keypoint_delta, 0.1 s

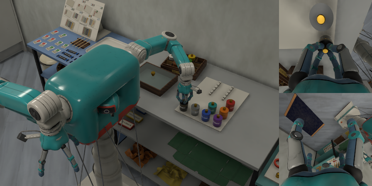R -271 803 646, 0 100 0, 60 0 80, 126, tips 0 -73 123, 72 0 123, 0 72 123, -72 0 123. L 212 1232 1375, 0 100 0, 10 0 -99, 13, tips 0 13 124, 14 0 124, 0 -14 124, -14 0 123. Base. Camera 2109, -2 65 76, 100 3 0

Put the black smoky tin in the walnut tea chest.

R500500500i500500500r500500500 L500501500497501513500501487t500496498i495500498m500505498r504500500 B500500500
